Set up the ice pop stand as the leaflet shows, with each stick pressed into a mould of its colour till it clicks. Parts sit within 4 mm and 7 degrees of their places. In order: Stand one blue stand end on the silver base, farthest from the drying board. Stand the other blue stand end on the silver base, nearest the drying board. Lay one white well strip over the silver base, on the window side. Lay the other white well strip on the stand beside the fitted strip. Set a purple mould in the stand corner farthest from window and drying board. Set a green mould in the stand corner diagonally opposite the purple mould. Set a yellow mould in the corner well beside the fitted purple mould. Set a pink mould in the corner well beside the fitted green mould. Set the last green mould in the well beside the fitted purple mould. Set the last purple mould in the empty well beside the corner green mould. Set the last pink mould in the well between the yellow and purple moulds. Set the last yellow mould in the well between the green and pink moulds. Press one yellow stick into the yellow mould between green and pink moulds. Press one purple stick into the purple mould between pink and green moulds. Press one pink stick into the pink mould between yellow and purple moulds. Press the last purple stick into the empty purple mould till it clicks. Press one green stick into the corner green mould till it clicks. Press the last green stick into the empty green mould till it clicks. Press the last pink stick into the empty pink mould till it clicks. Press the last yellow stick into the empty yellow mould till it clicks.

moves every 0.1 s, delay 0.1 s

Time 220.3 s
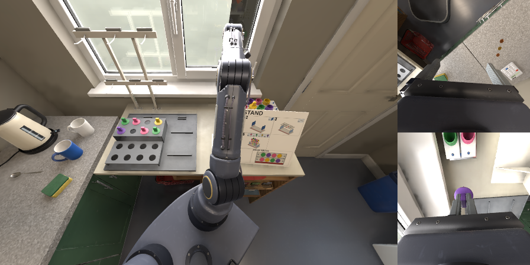C553 R534605422500600500500500400011e523551344 L350593220500600500429500430110e424533196 E455553

B495495500
B487487500
B478478500
B470469500
B464464500
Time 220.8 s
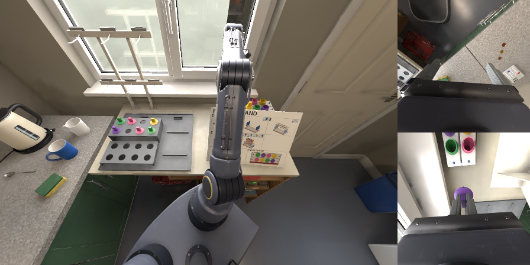C553 R535605421501600500500500400011e522550344 L351593220501600500429500430110e423533196 E455553

B459459500
B457456500
B457456501
B458458501
B463463500
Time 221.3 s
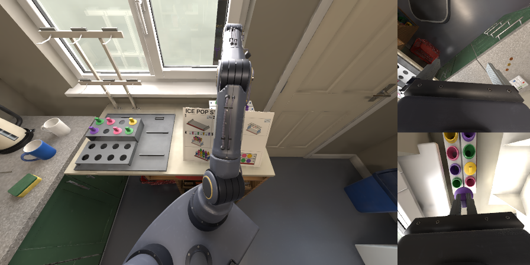C553 R534605422500600500500500400011e520551344 L350593220500600500429500430110e421533196 E455553

B468469500
B475476500
B484484500
hold
hold
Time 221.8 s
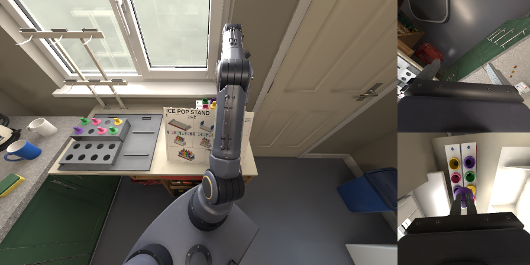C553 R533605422500600500500500400011e522550344 L349593220500600500429500430110e423533196 E455553

hold
hold
hold
hold
hold
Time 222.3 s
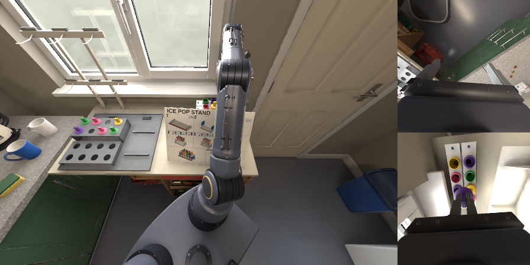C553 R534605422500600500500500400011e523551344 L350593220500600500429500430110e424533196 E455553

hold
R493504504
R485511510
R478521516
R475528518500501500500
